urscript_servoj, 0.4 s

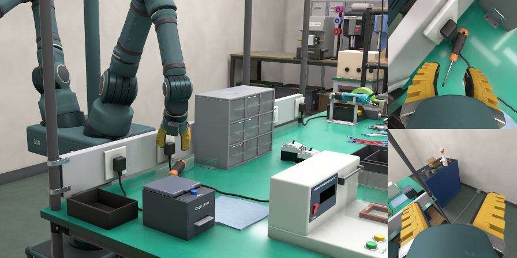R joints -17 -19 -6 138 71 24 78, 412 -89 424, 65 69 -32, 72 -69 -4, 87. L joints 55 3 -16 131 -19 51 -24, 111 462 125, -27 -30 -92, -56 82 -11, 47. Torso joints 116. Camera 1258 1426 517, -77 -60 -23, -61 79 1
servoj([-0.2936, -0.3390, -0.1069, 2.4111, 1.2474, 0.4161, 1.3633]) # right
rq_move(1) # right
servoj([0.9655, 0.0481, -0.2872, 2.2881, -0.3288, 0.8912, -0.4141]) # left
rq_move(117) # left
set_torso([0.116])

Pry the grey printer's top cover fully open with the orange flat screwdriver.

servoj([0.9437, 0.0745, -0.2859, 2.3711, -0.5369, 0.7221, -0.3955]) # left
rq_move(121) # left
